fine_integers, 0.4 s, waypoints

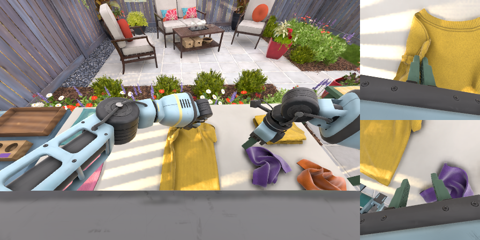R 390 -271 934, 0 18 -98, 65 -75 -13, 46. L 548 2 819, 22 45 -87, 2 -89 -45, 4. Base. Head 0 52. Camera 160 -1 1363, 62 0 -78, 0 -100 0
39014,-27143,93426,-27913,-10249,-990,4575,54762,218,81946,-26537,394,-2997,429,0,0,0,-12,8990

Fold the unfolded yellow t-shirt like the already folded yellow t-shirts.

39062,-27121,93387,-27911,-10247,-994,4575,54762,-182,81546,-26344,431,-3004,517,-1,-16,0,13,8983
